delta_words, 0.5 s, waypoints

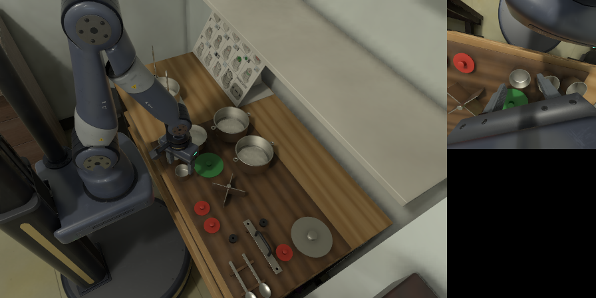R -82 837 547, 1 100 0, -86 0 51, 66. Base. Camera 907, 5 80 59, 100 -7 0

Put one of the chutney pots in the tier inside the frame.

R right 4 down 35 near 3 B500500500
